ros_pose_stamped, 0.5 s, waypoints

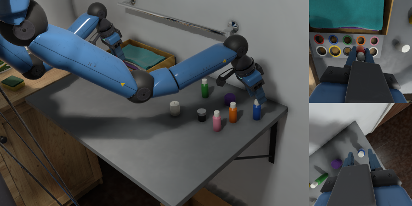R 652 -529 97, 33 -18 -93, -48 -88 0, 45. L 597 86 112, 25 -6 -97, -24 -97 0, 26. Base. Camera -323 -1035 846, 57 59 -57, 65 -75 -12
right_pose: {position: {x: 0.6520, y: -0.5285, z: 0.0971}, orientation: {x: 0.951, y: -0.244, z: 0.184, w: 0.049}}
right_gripper: {position: 0.0450}
left_pose: {position: {x: 0.5975, y: 0.0858, z: 0.1123}, orientation: {x: 0.985, y: -0.118, z: 0.128, w: 0.015}}
left_gripper: {position: 0.0265}
base: {forward: 0.0000, left: 0.0000, turn_left: 0.000}

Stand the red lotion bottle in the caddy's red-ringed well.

right_pose: {position: {x: 0.6518, y: -0.5285, z: 0.0973}, orientation: {x: 0.951, y: -0.244, z: 0.184, w: 0.049}}
left_pose: {position: {x: 0.6325, y: 0.2380, z: 0.1041}, orientation: {x: 0.991, y: 0.018, z: 0.130, w: -0.002}}
left_gripper: {position: 0.0209}
base: {forward: 0.0001, left: 0.0002, turn_left: 0.000}
